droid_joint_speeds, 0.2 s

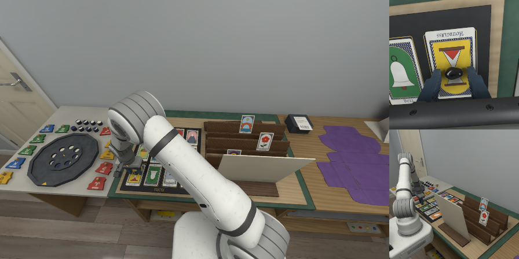R joints -54 53 96 0 32 58, 395 457 38, 0 -1 -100, 7 100 -1, 40. Torso joints 594. Base. Head 0 48. Camera 3 150 803, 67 0 -74, 0 -100 0

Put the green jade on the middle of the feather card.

[0.04, -0.14, 0.06, 0.00, 0.08, -0.04, 0.63, 0.000, 0.000, 0.000, 0.00, 0.00, 0.00]
